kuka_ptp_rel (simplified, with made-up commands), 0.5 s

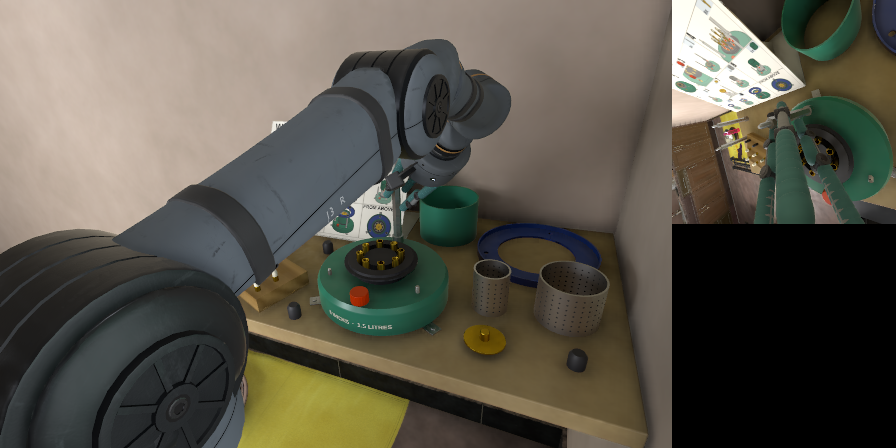R joints 35 -26 72 39 32 62 -70, 832 -12 181, 46 53 -71, 43 -83 -35, 33. Torso joints 811. Base. Camera 118 -268 523, 77 44 -46, 45 -89 -11

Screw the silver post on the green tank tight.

PTP_REL {A1 -6.13, A2 9.31, A3 4.88, A4 -9.60, A5 -3.48, A6 10.22, A7 -5.60}
GRIP(11.2)
